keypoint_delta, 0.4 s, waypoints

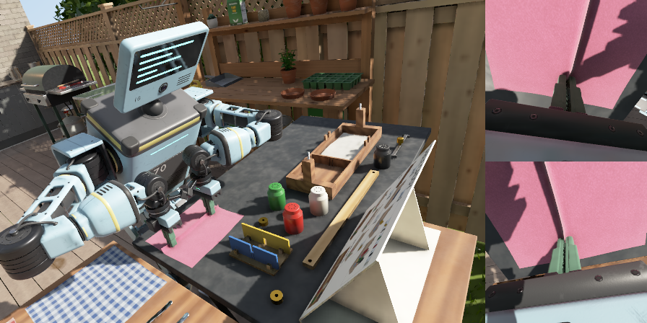R -326 612 703, 0 100 0, 78 0 -62, 2. L -216 612 837, 0 100 0, -78 0 62, 3. Base. Camera 1425, -8 47 88, 99 17 0

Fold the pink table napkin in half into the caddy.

R500503499504500497497500503 L501501499504500498497500503
